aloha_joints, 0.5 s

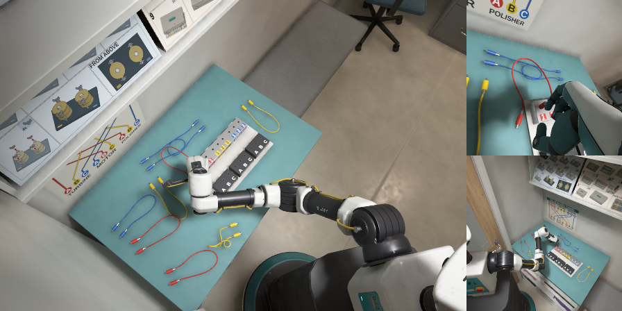R joints 15 33 86 -4 -99 82, 417 -547 95, 0 1 -100, -2 -100 -1, 13, tips 17 27 107, 17 67 108, 6 43 74, -10 40 66, -22 39 59. Torso joints 445. Base. Camera 426 -96 1272, -13 -39 -91, -98 21 5
[0.269, 0.581, 1.499, -0.075, -1.723, 1.431, 0.14, 0.017, 0.027, 0.107, 0.017, 0.067, 0.108, 0.006, 0.043, 0.074, -0.010, 0.040, 0.066, -0.022, 0.039, 0.059, 0.445, 0.000, 0.000, 0.000]

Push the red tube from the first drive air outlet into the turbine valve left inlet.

[0.266, 0.570, 1.487, -0.102, -1.720, 1.452, 0.11, 0.042, 0.041, 0.109, 0.016, 0.084, 0.117, 0.005, 0.046, 0.092, -0.010, 0.039, 0.073, -0.021, 0.040, 0.060, 0.445, 0.000, 0.000, 0.000]
